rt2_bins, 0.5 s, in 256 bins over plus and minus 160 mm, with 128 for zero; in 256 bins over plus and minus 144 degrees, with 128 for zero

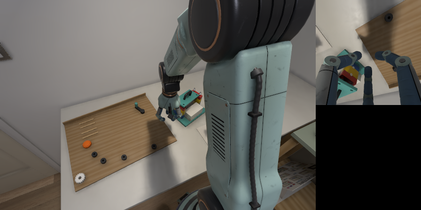R 347 -154 153, 0 -1 -100, 93 37 -1, 33, tips 0 -24 147, 21 12 146, -22 12 146. Base. Head -39 48. Camera 34 161 721, 52 -42 -74, -63 -78 0

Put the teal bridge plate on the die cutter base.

0 128 128 139 128 128 164 195 128 128 128 128 128 128 128 128 128 128 128 128 128 128
